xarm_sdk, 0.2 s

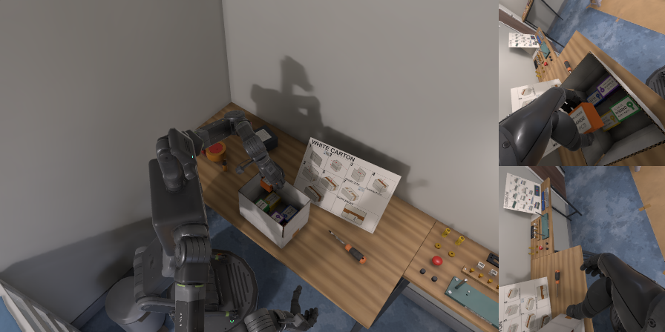R 332 -431 1133, 59 73 -36, 38 -64 -67, 76, tips 15 1 125, 21 92 125, 4 92 125, -12 93 122, -28 93 108. L 354 101 1041, 3 32 -95, -56 79 25, 52, tips 15 -14 124, 21 -80 125, 4 -81 125, -12 -80 122, -28 -77 109. Base. Camera 113 -757 2273, 11 61 -78, 97 -22 -3
right.set_servo_cartesian([331.7, -431.2, 1133.5, -118.1, -40.3, -20.0])
right.set_gripper_position(672)
right.move_thumb(15.1, 1.2, 124.6)
right.move_index(21.3, 92.0, 125.5)
right.move_middle(4.2, 92.2, 125.5)
right.move_ring(-12.1, 93.0, 121.7)
right.move_little(-27.6, 93.2, 107.7)
left.set_servo_cartesian([354.3, 101.3, 1040.7, 165.1, 11.8, -147.7])
left.set_gripper_position(459)
left.move_thumb(15.2, -13.8, 124.1)
left.move_index(21.2, -80.4, 125.2)
left.move_middle(4.1, -80.8, 125.0)
left.move_ring(-12.3, -80.0, 121.5)
left.move_little(-27.6, -77.4, 109.5)
base.move(0.0, 0.0, 0.0)

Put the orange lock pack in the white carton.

right.set_servo_cartesian([331.7, -432.1, 1133.2, -118.0, -40.2, -20.1])
right.set_gripper_position(671)
right.move_thumb(15.1, 1.7, 124.6)
right.move_index(21.3, 92.1, 125.5)
right.move_middle(4.2, 92.4, 125.5)
right.move_ring(-12.1, 93.1, 121.7)
right.move_little(-27.9, 94.7, 107.6)
left.set_servo_cartesian([355.0, 100.6, 1019.3, 165.1, 12.0, -147.7])
left.set_gripper_position(326)
left.move_thumb(14.8, -30.9, 121.3)
left.move_index(21.0, -70.2, 124.3)
left.move_middle(4.2, -75.2, 124.0)
left.move_ring(-12.8, -76.8, 122.0)
left.move_little(-27.6, -77.7, 109.5)
base.move(0.1, 0.0, 0.0)
